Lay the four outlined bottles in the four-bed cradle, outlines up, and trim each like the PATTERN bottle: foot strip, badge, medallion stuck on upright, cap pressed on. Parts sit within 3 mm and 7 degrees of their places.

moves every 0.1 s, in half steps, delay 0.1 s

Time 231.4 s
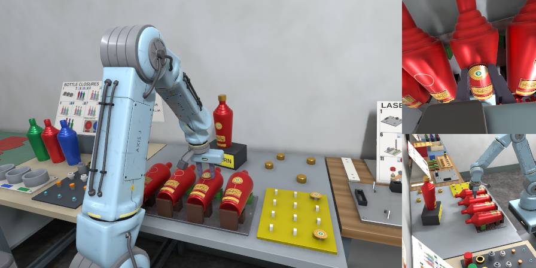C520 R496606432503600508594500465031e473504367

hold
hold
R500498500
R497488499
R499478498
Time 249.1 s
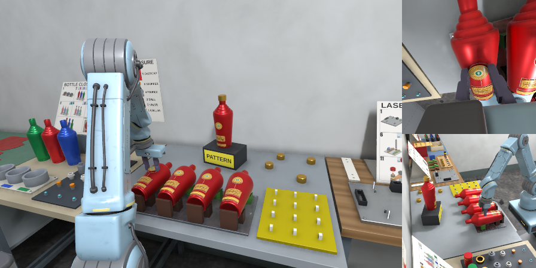C520 R446606450503600509594500466031e456508380

R500502500500500500508
hold
hold
R500492500
R497480499
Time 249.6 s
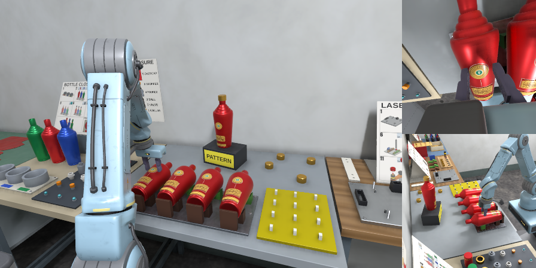C520 R446606449503600509594500466039e456508380

R507478493
R528486485
R534500486
R517512494
R504516500
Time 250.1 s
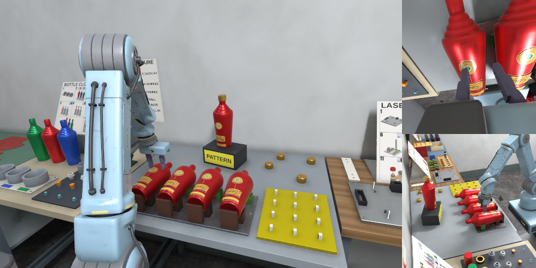C520 R451603447503600509594500466039e458506376

R501516502
R501512502
R500510500
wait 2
R498486501498502501500
R499462506496506500508
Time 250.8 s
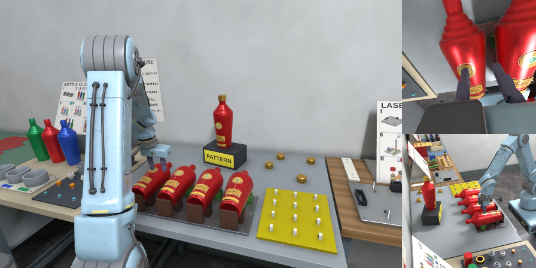C520 R451605447503600509594500466039e458506376

R500434526490524504500
R503424546485542507500
R525440546481554512500
R550462534481560515500
R580490518483562518500e546520532
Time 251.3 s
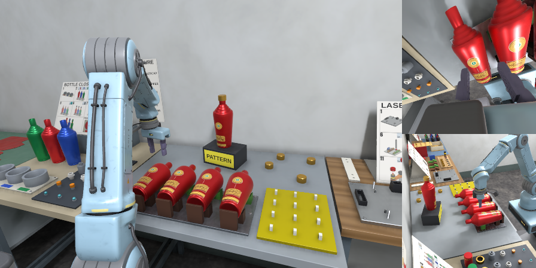C520 R454589456497600497577500436047e460509382

R599510503485564521500
R614522494486564523500
R619528493487564525500
R622528494493564526500
R622528494496564527500
